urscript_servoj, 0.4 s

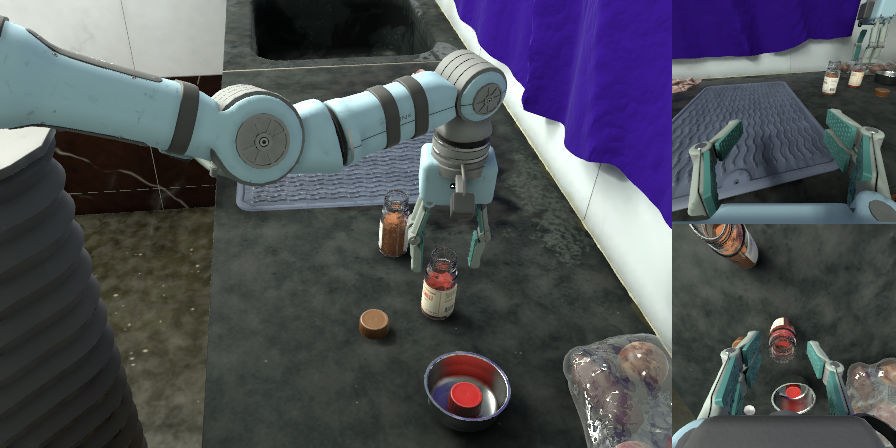R joints 53 34 39 20 -97 -60, 464 -487 104, 0 0 -100, 56 -83 0, 60. L joints 31 -10 36 84 -50 71, 533 -70 61, 49 -85 -21, -87 -50 0, 100. Torso joints 391. Camera -118 -771 647, 62 49 -62, 62 -78 0
servoj([0.9202, 0.5867, 0.6894, 0.3427, -1.6865, -1.0438]) # right
rq_move(128) # right
servoj([0.5413, -0.1742, 0.6255, 1.4688, -0.8695, 1.2322]) # left
rq_move(43) # left
set_torso([0.391])

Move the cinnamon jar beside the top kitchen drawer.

servoj([0.9007, 0.6005, 0.8735, 0.3814, -1.8266, -0.9301]) # right
rq_move(121) # right
servoj([0.5399, -0.1739, 0.6281, 1.4681, -0.8701, 1.2336]) # left
